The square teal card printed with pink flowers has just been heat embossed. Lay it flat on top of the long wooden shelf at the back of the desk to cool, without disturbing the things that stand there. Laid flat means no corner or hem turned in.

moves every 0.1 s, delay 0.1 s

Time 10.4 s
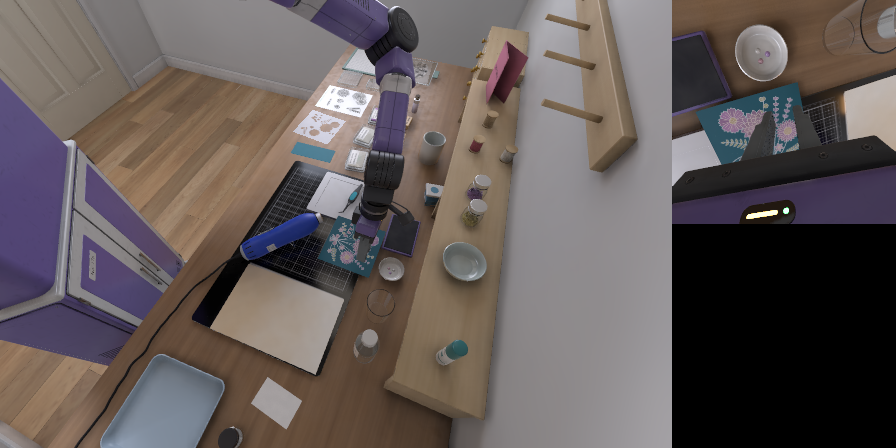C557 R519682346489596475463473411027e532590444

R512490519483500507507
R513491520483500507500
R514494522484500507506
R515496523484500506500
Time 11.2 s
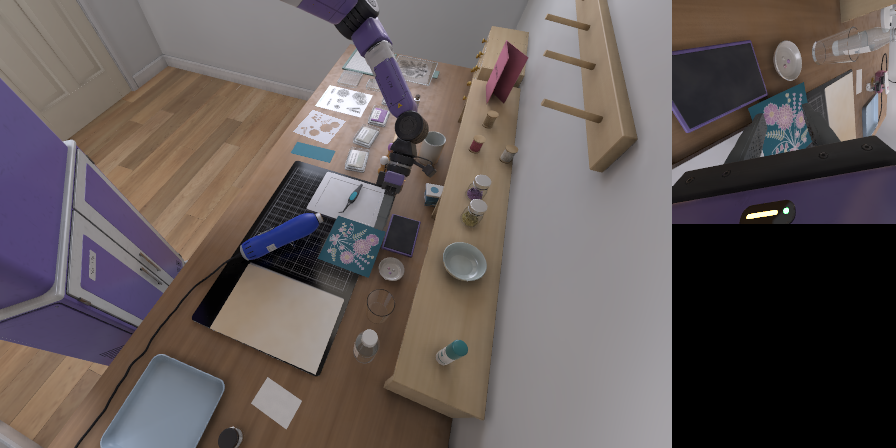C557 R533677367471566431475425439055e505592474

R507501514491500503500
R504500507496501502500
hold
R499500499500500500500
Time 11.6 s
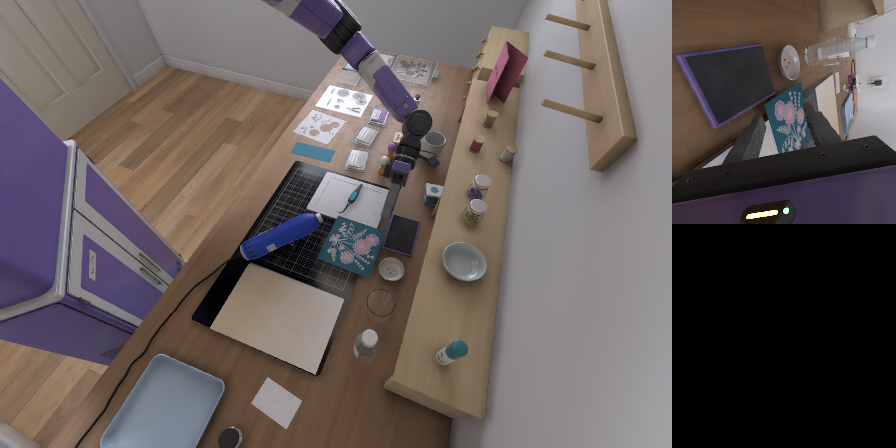C557 R536677372468556423479417448055e501597472

hold
R499500499
R499504497
R498510494
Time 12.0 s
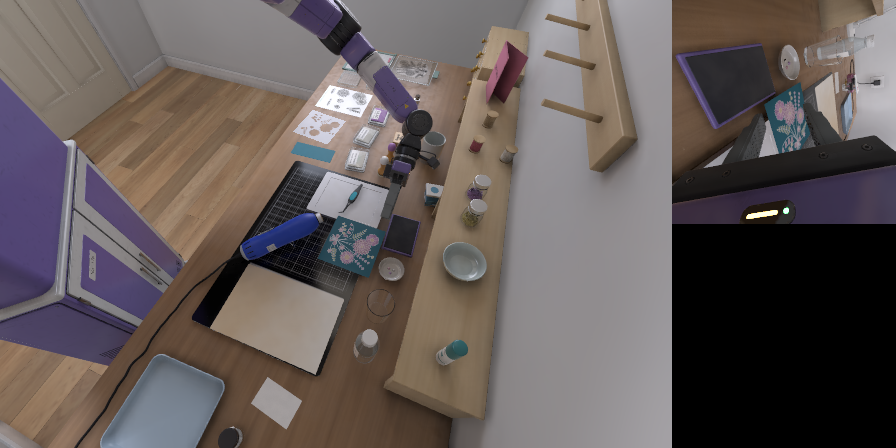C557 R535678372468556423479417448055e501597473

R496513490
R495513488e503507492
R495510489
R495506489
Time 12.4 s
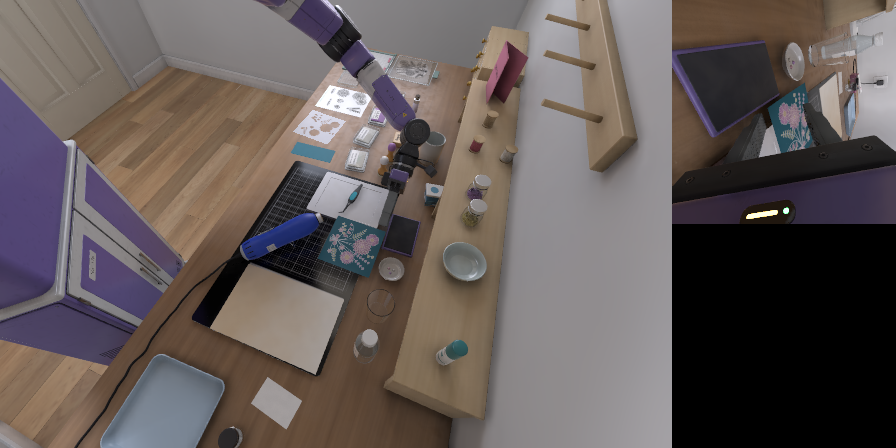C557 R534684368468556423479417448055e502601468

R495502488
R496500489
R496499492
R497499495500500500460
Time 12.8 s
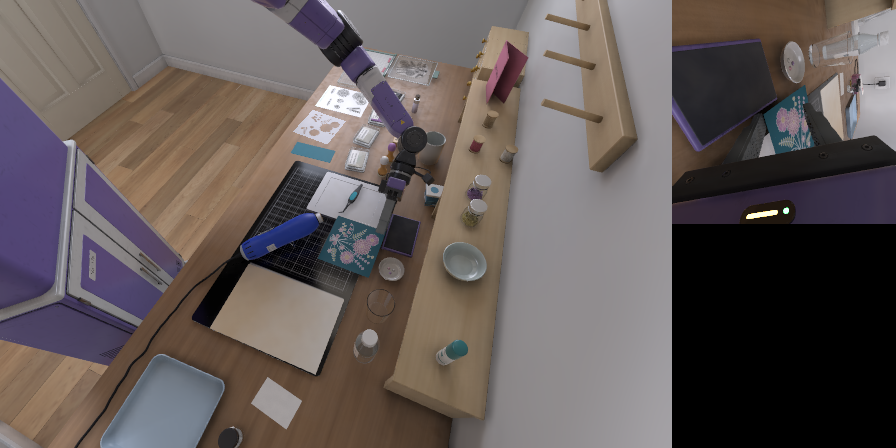C557 R532685363468556423479417448055e502602467

R499498497499500500460
R500497499498500501460
R500494500496500502460
R499491499495500502468
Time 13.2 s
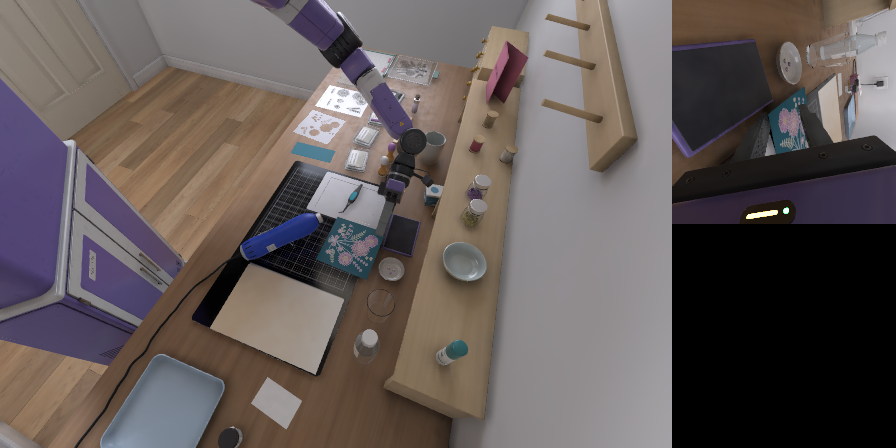C557 R531684362468554422480416450021e501604466

R500488499495499502500
R501487499495498502500
R502486498496498501500
R501486497498498501500e498496505
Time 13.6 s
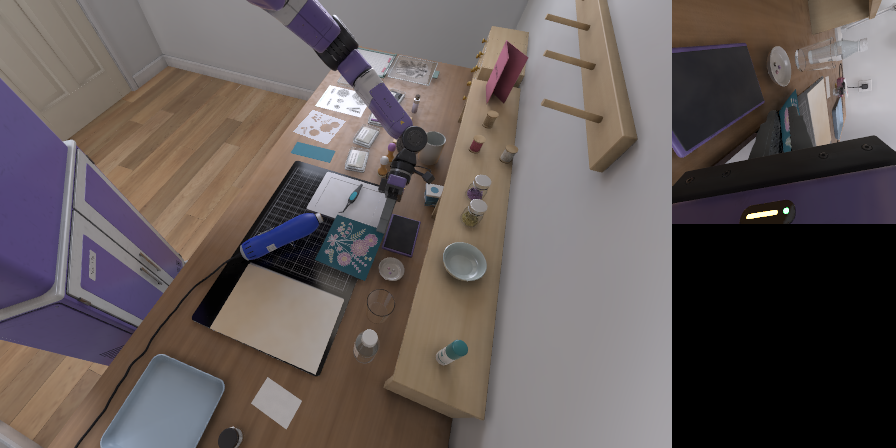C557 R532680362468547418483412456015e498605467

R500490498e501496504
Re500499501
R500499499499500500500
hold
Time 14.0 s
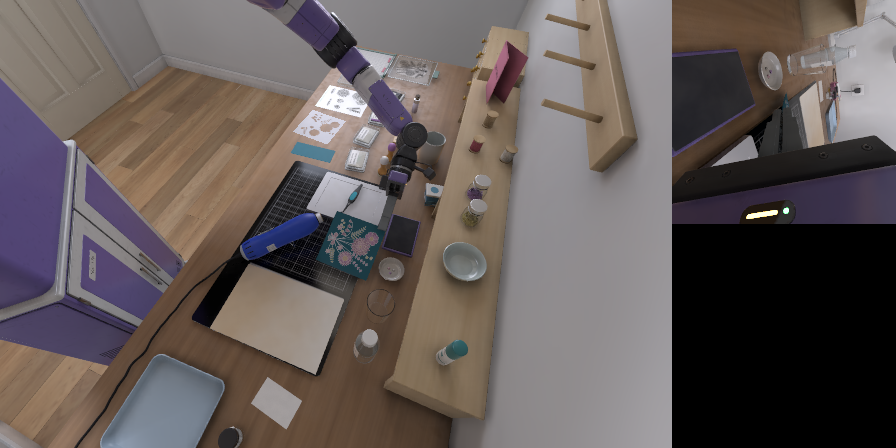C557 R532677361468546417484411457001e498604468

hold
hold
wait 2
R500486498499497500500
R500471495498493501500e490492516
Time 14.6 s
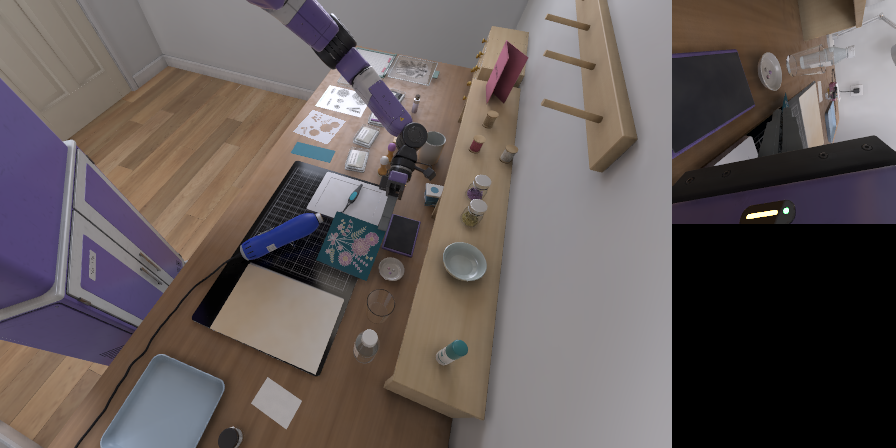C557 R532676361469545416485411458001e497604469

R499459491496490501500e483490521
R497452487494487501500e476491521
R496450484493485501500e473492519
R495452481493484501500e474494516
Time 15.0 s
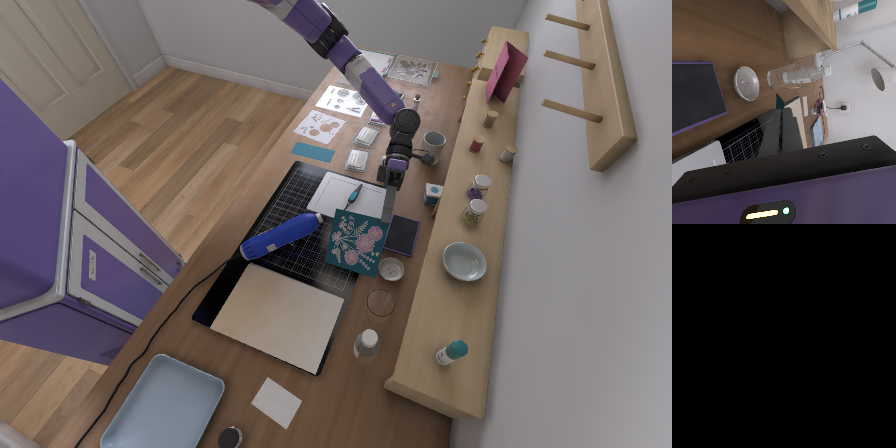C557 R531658356483539409493408462001e488599478

R496456480493483501500e478495514
R497461480493483500500e486492512
R498467481494484500500e498488510
R499474483496485500500e520477509
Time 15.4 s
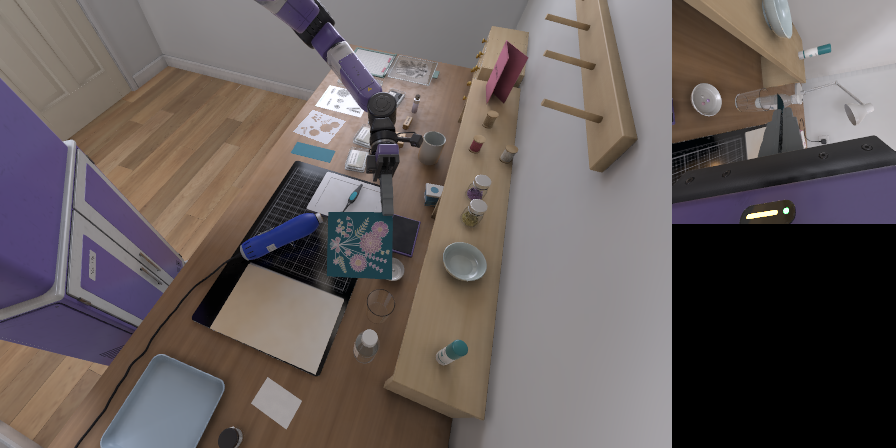C557 R530640348507530405502405470001e484595483

R497478484496488500500e552459505
R498482488496490499500e575445494
R501485490497491499500e561459485
R503489492499492499500e532484485
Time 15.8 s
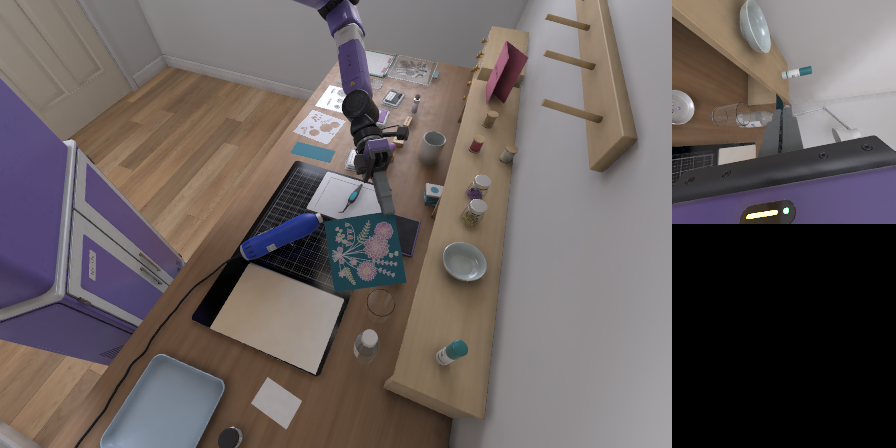C557 R529632343522525406506403475001e504579483

R502490492499492499500e516498489
R502487488498489500500e515506485
R502484484498484500500e515517478
R502486483499482499500e511528473
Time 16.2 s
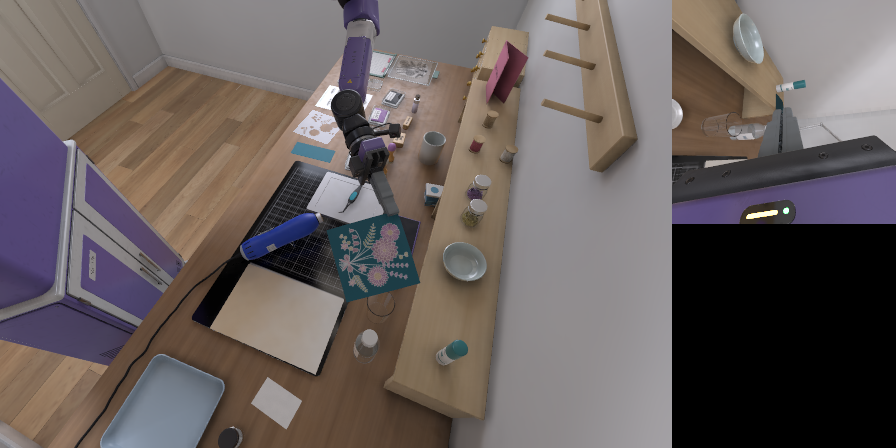C557 R530626338537523410509403479001e517577474

R502488484500482499500e504538470
R502490486500481500500e497545468
R502493488501481501500
R500494490501481501500
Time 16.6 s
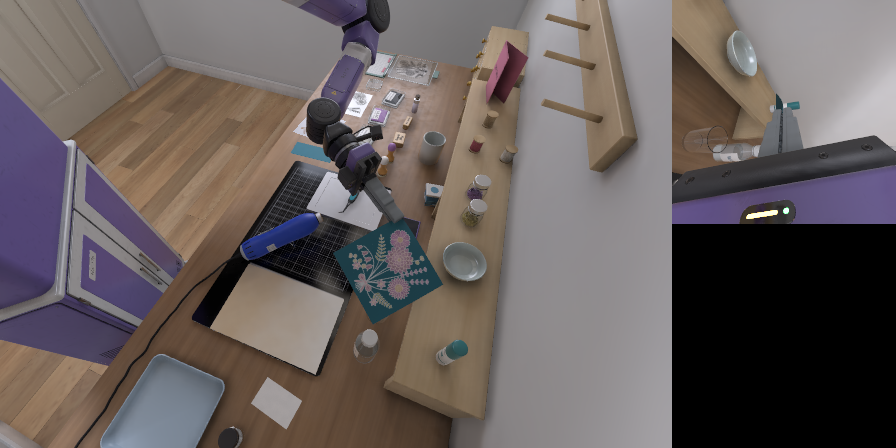C557 R531622331560523424514403482001e517595460

R499494492502481502500
R497494494502482503500
R494495496502482503500
R491494498502482503500
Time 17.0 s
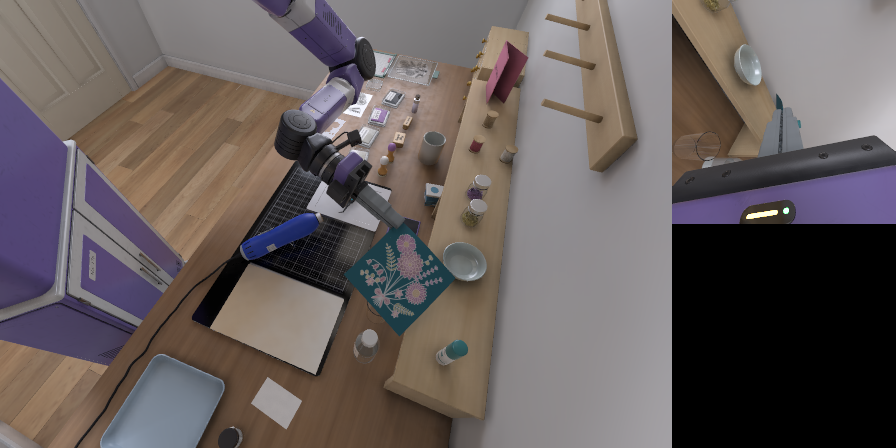C557 R530620328578527444522404484001e506616442

R489492500502482504500
R489493501502485503500
R491494502501489502500
R495496502500494501500
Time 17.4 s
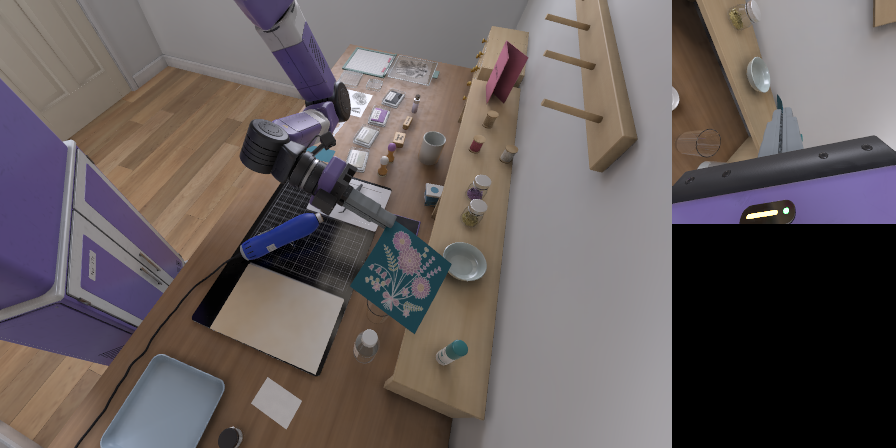C557 R526618328587533462530406487001e493627428

R497498500500498501500
hold
hold
hold
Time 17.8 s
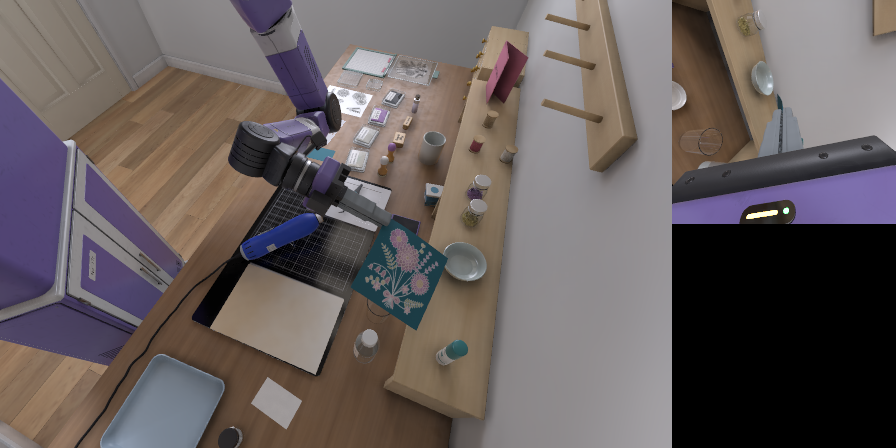C557 R524617328588535467533406488001e489629423

hold
R500507501500499500500
R500516501500497500500
R499524501
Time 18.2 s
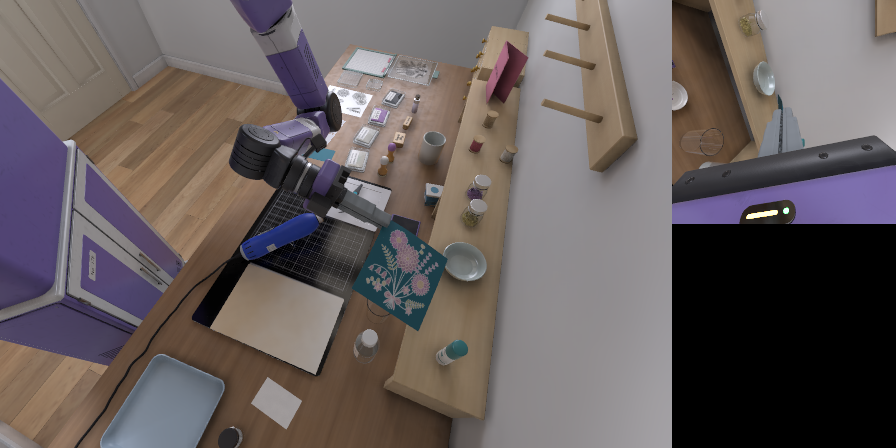C557 R525620328589534469532406489001e489629424

R497529501500499501500
R497531501
R498530501501500501500
R505527498
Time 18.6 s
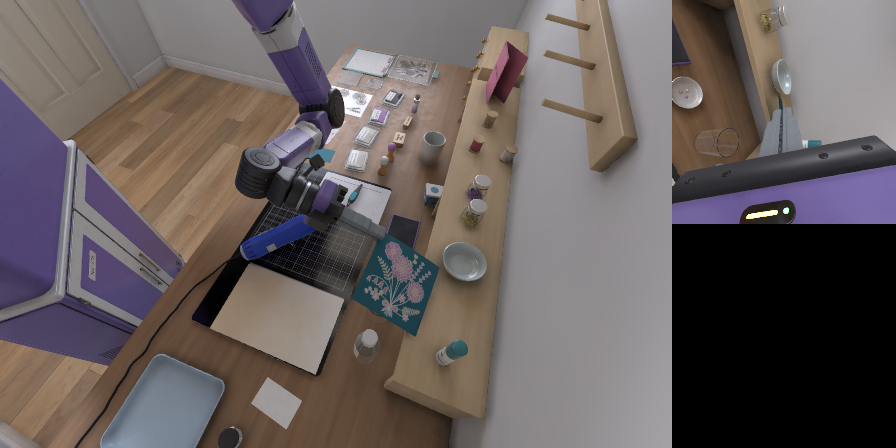C557 R524632329589535470533406489001e491628427

R514524494500500501500
R519518492
R520512492
R520508492
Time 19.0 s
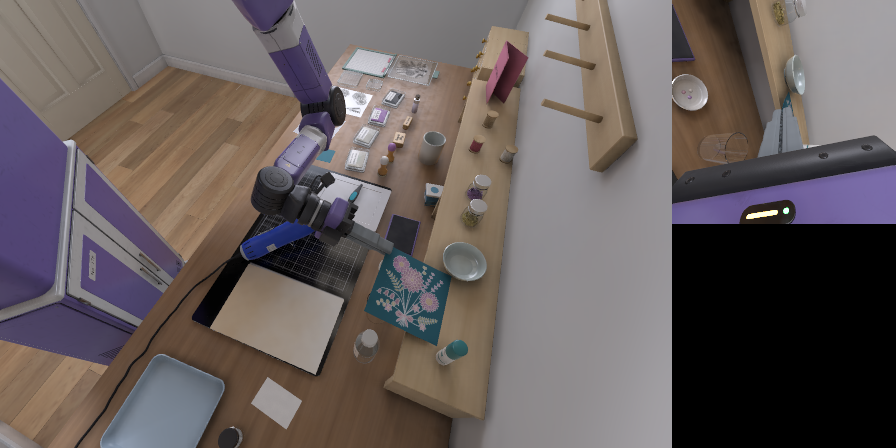C557 R531642326589535471534407489001e492627428

R521507491
R521507491500500501500
R522506491500500502500
R522505491
